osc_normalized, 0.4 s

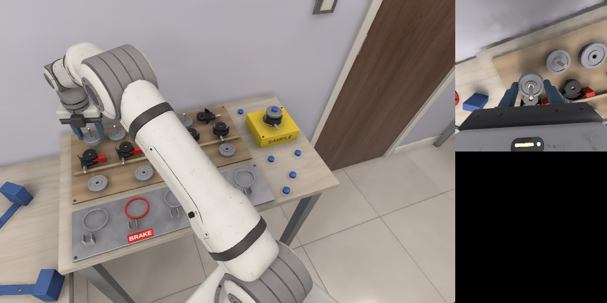R 744 -31 940, 0 0 -100, -65 -76 0, 54. Base. Camera 50 155 1594, 39 -52 -76, -74 -66 6

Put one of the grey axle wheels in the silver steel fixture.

[-0.391, 0.240, 0.259, 0.000, 0.000, 0.000, 0.21, 0.000, 0.000, 0.000]
